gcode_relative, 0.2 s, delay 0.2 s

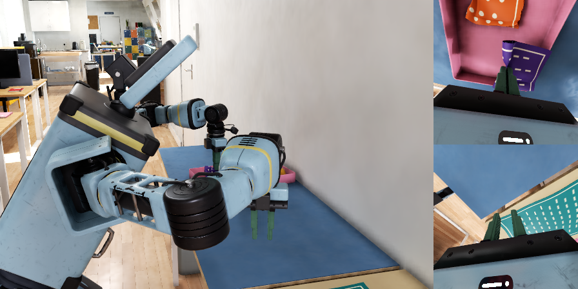R 437 -308 126, -1 -1 -100, 94 -35 0, 24. L 482 355 80, -1 0 -100, 12 -99 0, 2. Base. Camera 129 -1171 589, 22 94 -26, 97 -23 -1

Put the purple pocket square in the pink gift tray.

T2 G91 G1 X-2.8 Y20.8 Z-16.1 A0.0 B0.0 C0.0 S3.0
